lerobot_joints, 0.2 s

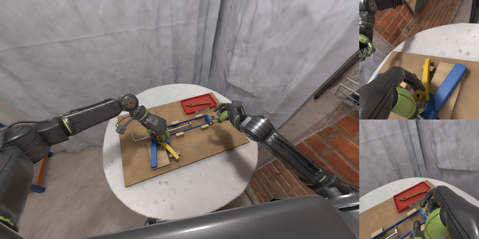R joints -1 49 -15 128 20 -53 96, 467 -222 148, 42 62 -67, 83 -56 -1, 18, tips 17 24 106, 17 70 108, 6 44 74, -10 40 66, -22 39 59. L joints 69 28 -88 84 107 -62 -69, 429 32 66, 1 0 -100, 41 91 0, 19, tips 16 -30 124, 24 -62 125, 6 -66 125, -10 -43 56, -22 -42 51. Torso joints 424. Base. Head -9 52. Camera 96 -13 626, 61 -10 -79, -16 -99 0
{"right_j1.pos": -0.6, "right_j2.pos": 49.0, "right_j3.pos": -14.6, "right_j4.pos": 128.0, "right_j5.pos": 19.8, "right_j6.pos": -53.3, "right_j7.pos": 95.5, "right_grip.pos": 19, "right_thumb_x.pos": 16.9, "right_thumb_y.pos": 23.8, "right_thumb_z.pos": 106.2, "right_index_x.pos": 16.8, "right_index_y.pos": 69.9, "right_index_z.pos": 107.9, "right_middle_x.pos": 6.3, "right_middle_y.pos": 43.8, "right_middle_z.pos": 74.0, "right_ring_x.pos": -9.8, "right_ring_y.pos": 39.9, "right_ring_z.pos": 65.8, "right_little_x.pos": -21.6, "right_little_y.pos": 39.5, "right_little_z.pos": 59.2, "left_j1.pos": 69.0, "left_j2.pos": 28.5, "left_j3.pos": -88.2, "left_j4.pos": 84.0, "left_j5.pos": 106.9, "left_j6.pos": -62.4, "left_j7.pos": -69.1, "left_grip.pos": 19, "left_thumb_x.pos": 16.0, "left_thumb_y.pos": -30.1, "left_thumb_z.pos": 123.6, "left_index_x.pos": 23.6, "left_index_y.pos": -62.0, "left_index_z.pos": 125.4, "left_middle_x.pos": 6.3, "left_middle_y.pos": -65.5, "left_middle_z.pos": 125.2, "left_ring_x.pos": -10.3, "left_ring_y.pos": -42.9, "left_ring_z.pos": 56.1, "left_little_x.pos": -22.0, "left_little_y.pos": -41.7, "left_little_z.pos": 50.5, "t1.pos": 423.6, "forward.pos": 0.0, "left.pos": 0.0, "turn_left.pos": 0.0, "pan.pos": -9.0, "tilt.pos": 52.0}

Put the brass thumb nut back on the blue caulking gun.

{"right_j1.pos": -0.6, "right_j2.pos": 49.0, "right_j3.pos": -14.6, "right_j4.pos": 128.0, "right_j5.pos": 19.8, "right_j6.pos": -53.3, "right_j7.pos": 95.5, "right_grip.pos": 19, "right_thumb_x.pos": 16.8, "right_thumb_y.pos": 23.7, "right_thumb_z.pos": 106.3, "right_index_x.pos": 16.3, "right_index_y.pos": 70.1, "right_index_z.pos": 107.9, "right_middle_x.pos": 6.3, "right_middle_y.pos": 43.9, "right_middle_z.pos": 73.3, "right_ring_x.pos": -9.8, "right_ring_y.pos": 39.8, "right_ring_z.pos": 65.8, "right_little_x.pos": -21.4, "right_little_y.pos": 39.5, "right_little_z.pos": 58.5, "left_j1.pos": 70.2, "left_j2.pos": 18.5, "left_j3.pos": -87.7, "left_j4.pos": 69.8, "left_j5.pos": 110.6, "left_j6.pos": -82.2, "left_j7.pos": -96.9, "left_grip.pos": 4, "left_thumb_x.pos": 15.9, "left_thumb_y.pos": -45.1, "left_thumb_z.pos": 119.0, "left_index_x.pos": 22.7, "left_index_y.pos": -57.3, "left_index_z.pos": 124.2, "left_middle_x.pos": 6.1, "left_middle_y.pos": -55.0, "left_middle_z.pos": 121.3, "left_ring_x.pos": -10.6, "left_ring_y.pos": -42.4, "left_ring_z.pos": 55.7, "left_little_x.pos": -21.7, "left_little_y.pos": -41.7, "left_little_z.pos": 50.4, "t1.pos": 423.5, "forward.pos": 0.0, "left.pos": 0.1, "turn_left.pos": 0.0, "pan.pos": -9.2, "tilt.pos": 52.0}
